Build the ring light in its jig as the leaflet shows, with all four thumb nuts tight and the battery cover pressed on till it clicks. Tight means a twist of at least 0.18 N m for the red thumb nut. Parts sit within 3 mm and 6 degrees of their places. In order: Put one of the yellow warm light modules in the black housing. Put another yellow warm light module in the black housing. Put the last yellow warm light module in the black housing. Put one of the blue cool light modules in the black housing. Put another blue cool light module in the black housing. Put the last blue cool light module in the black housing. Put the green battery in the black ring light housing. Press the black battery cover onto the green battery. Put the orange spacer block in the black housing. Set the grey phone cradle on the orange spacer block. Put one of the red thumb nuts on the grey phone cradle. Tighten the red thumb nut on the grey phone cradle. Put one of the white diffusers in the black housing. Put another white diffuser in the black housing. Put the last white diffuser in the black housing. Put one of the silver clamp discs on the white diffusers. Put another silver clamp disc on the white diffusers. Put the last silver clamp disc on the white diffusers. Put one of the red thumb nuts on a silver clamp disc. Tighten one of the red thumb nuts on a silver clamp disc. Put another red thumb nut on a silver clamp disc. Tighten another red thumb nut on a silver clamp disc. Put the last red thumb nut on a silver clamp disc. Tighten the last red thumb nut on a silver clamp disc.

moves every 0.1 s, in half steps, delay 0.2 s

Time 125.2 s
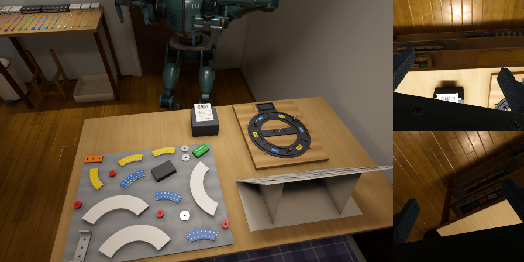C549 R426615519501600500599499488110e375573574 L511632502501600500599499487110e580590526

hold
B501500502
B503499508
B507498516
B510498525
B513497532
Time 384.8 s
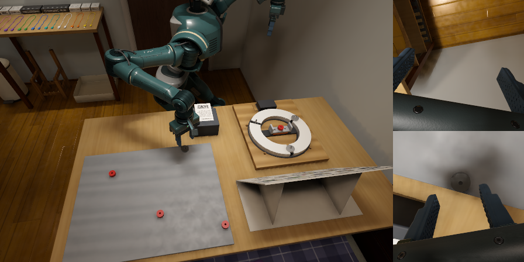C549 R489679391501600500422501437054e425613432 L596632544500600501526499597110e580592616

R500500500
hold
R500504500500500500494
R500508500
R502520501
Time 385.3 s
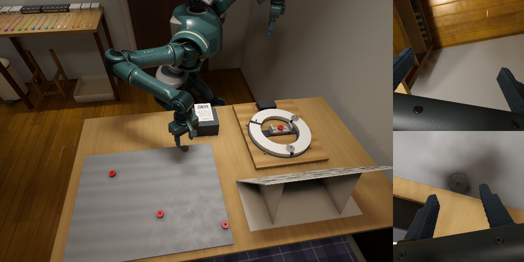C549 R488679391501600499422500438054e425613432 L596632544500600501526499597110e580591615

R500536504
R500544504
R501546503
R500540500e503510492
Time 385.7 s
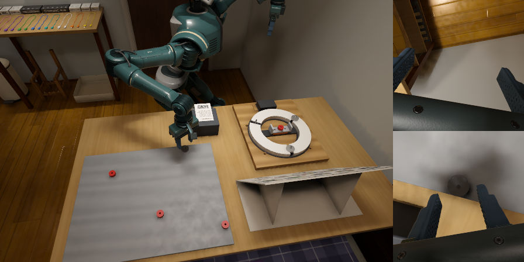C549 R488684391501600500422500438048e425614431 L596632544500600501526499597110e580591615

R500524500e500512496
R500512500e501504498
hold
hold
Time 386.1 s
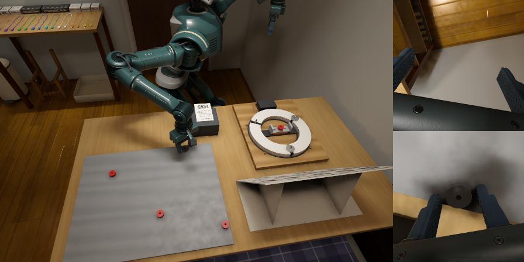C549 R488692392501600500422501438048e426615430 L596632544500600501526499597110e580591615

hold
hold
R500500500500500500460
R500500500500500500460
R500500500500500500460
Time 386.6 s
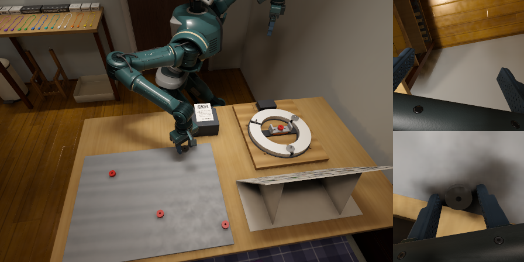C549 R488693392501600500422500438047e426615430 L596632544500600501526499597110e580592615

R500500500500500500466
hold
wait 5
R500494500
R500486500
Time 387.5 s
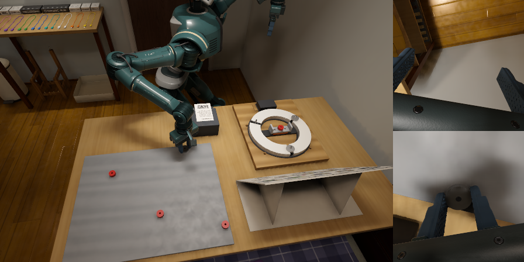C549 R488693392501600500422500438032e426615430 L596632544500600501526499597110e580592615

R502468501
R503442502
R518424509e497492505
R542418516e511496486
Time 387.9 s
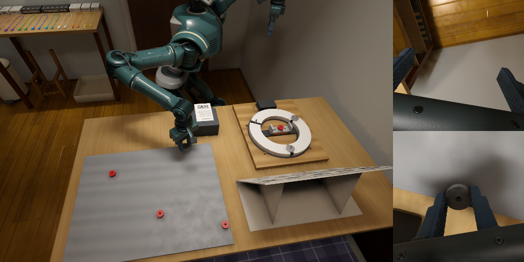C549 R488687392501600499422500438032e426614430 L596632544500600501526499597110e580592615

R567430525e528498463
R593454537e550502439
R610476543e569506423
R615492546e581516419
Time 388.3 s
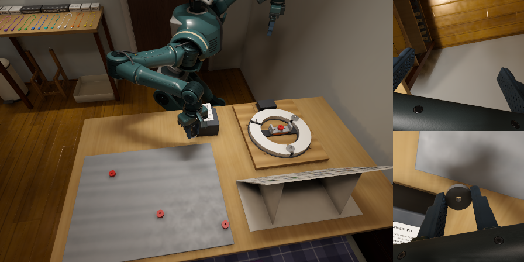C549 R499671396501600499422500438032e428613428 L596632544500600501526499597110e580592615

R615500546e595524420
R615502546500500500500e611534423
R618502545e623544431
R618500545
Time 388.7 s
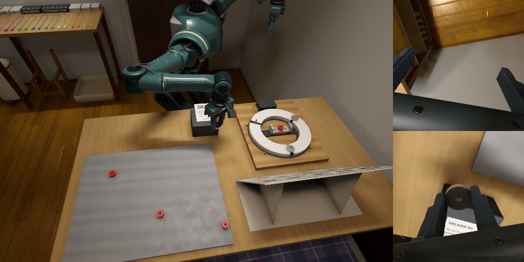C549 R525669407500600500422501438032e446616410 L596632544500600501526499597110e580591615

R617500547
R617502547
R607510543e627544492
R590524537e604528503
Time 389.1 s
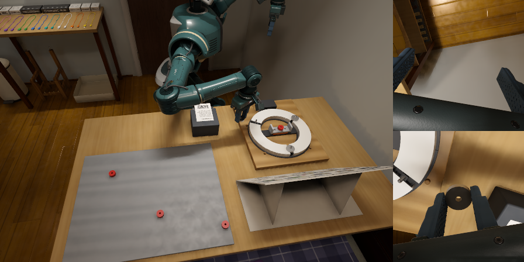C549 R550670417500600501422501438032e475628397 L596632544500600501526499597110e580591615

R564530526
R534526514
R513516506
hold
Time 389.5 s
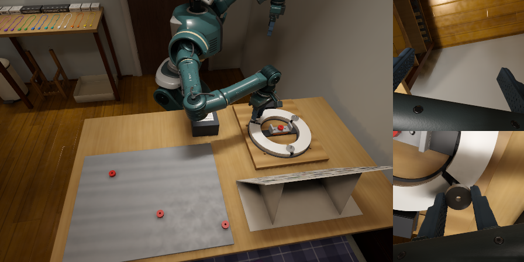C549 R568675425500600501422501438032e498635397 L596632544500600501526499597110e580591615

R500502500
hold
hold
hold
hold
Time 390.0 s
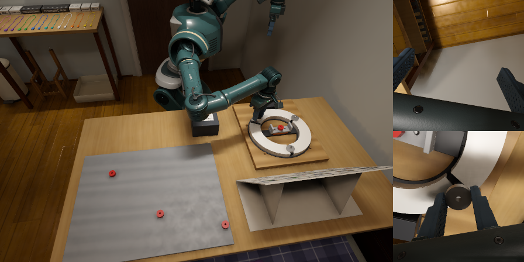C549 R569676425501600501422501438032e500636398 L596632544500600501526499597110e580591615

R500504500
R500508500
R497510501
R497510501
R500510500
R500512500
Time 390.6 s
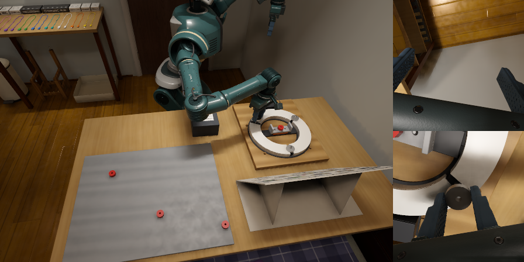C549 R568678425501600501422501438032e499636398 L596632544500600501526499597110e580591615

R500512500
R500510500498500499500
R500510500
R500510500
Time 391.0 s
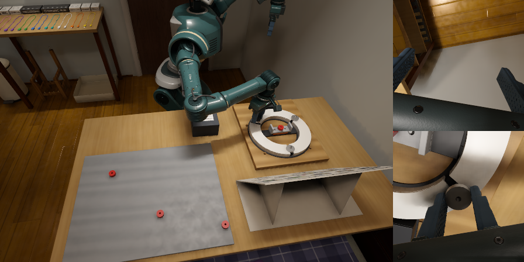C549 R568680425500600501422501438032e499637398 L596632544500600501526499597110e580591615

R500510500
R500510500
R500510500
R500510500
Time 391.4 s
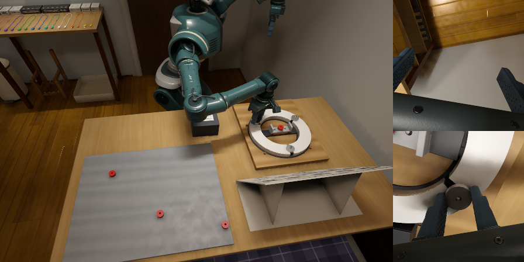C549 R568682425501600500422501438032e498638398 L596632544500600501526499597110e580591615

hold
hold
hold
hold
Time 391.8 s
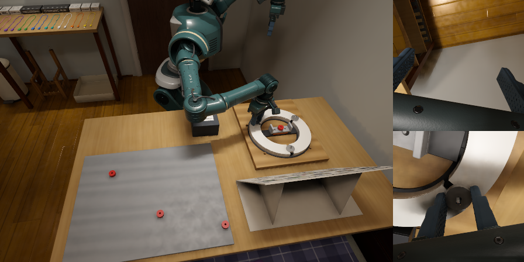C549 R568684425501600500422501438032e498638398 L596632544500600501526499597110e580591615

hold
R501500498500500500513
hold
hold
hold
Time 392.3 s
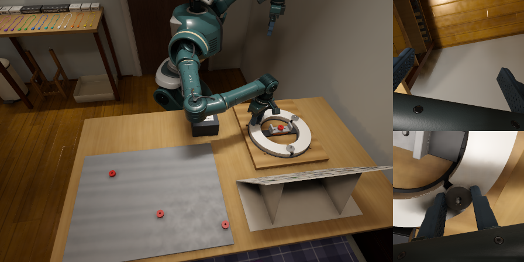C549 R568684425501600500422501438037e498638398 L596632544500600501526499597110e580591615

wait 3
R500494500
R500484500
R500466500
R498450499
